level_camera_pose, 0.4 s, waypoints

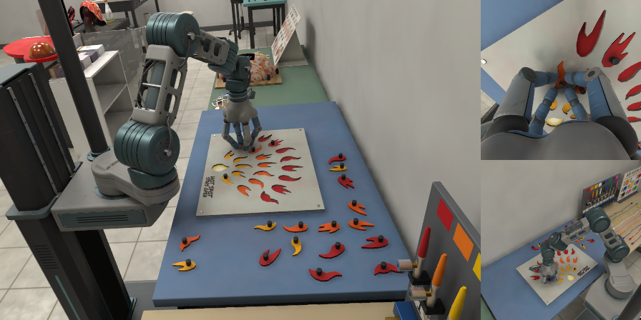R -46 611 1075, 0 100 0, 33 0 -95, 26, tips 0 -23 158, 23 0 157, 0 23 157, -22 0 157. Base. Camera 642, -5 53 85, 100 9 0
R489653519500600500533500405026t500500500i500500500m500500500r500500500 B500500500

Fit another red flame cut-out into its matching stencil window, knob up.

R491647518500600500539500408026
